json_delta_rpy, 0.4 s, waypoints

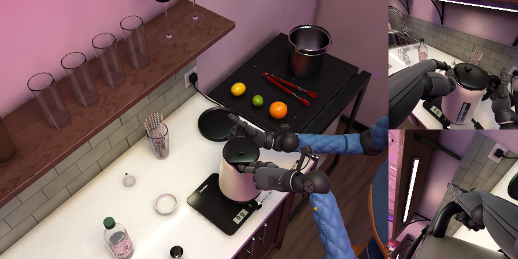R 581 -331 230, 84 50 21, 52 -85 -4, 0, tips 69 95 79, 24 34 68, 6 35 58, -13 39 62. L 494 -173 274, 5 -71 -70, -100 -8 1, 0, tips 35 -78 94, 30 -110 120, 6 -40 65, -13 -38 60. Camera 661 501 1311, 3 -63 -77, -100 4 -7

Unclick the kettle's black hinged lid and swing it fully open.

{"right": {"position": {"x": 0.8, "y": 1.8, "z": 0.9}, "rotation": {"roll": 1.0, "pitch": 0.6, "yaw": 0.1}, "thumb": {"thumb_x": -2.7, "thumb_y": 0.8, "thumb_z": 0.3}, "index": {"index_x": 0.1, "index_y": 1.9, "index_z": -4.8}, "middle": {"middle_x": 0.0, "middle_y": 2.1, "middle_z": -2.6}, "ring": {"ring_x": 0.0, "ring_y": 1.8, "ring_z": -3.0}}, "left": {"position": {"x": -1.6, "y": -16.7, "z": -17.8}, "rotation": {"roll": -0.1, "pitch": -0.1, "yaw": 0.0}, "thumb": {"thumb_x": 0.7, "thumb_y": -0.3, "thumb_z": 0.4}, "index": {"index_x": 0.1, "index_y": -0.6, "index_z": 0.2}, "middle": {"middle_x": 0.0, "middle_y": 0.1, "middle_z": 0.6}, "ring": {"ring_x": 0.2, "ring_y": 0.0, "ring_z": -0.1}}}
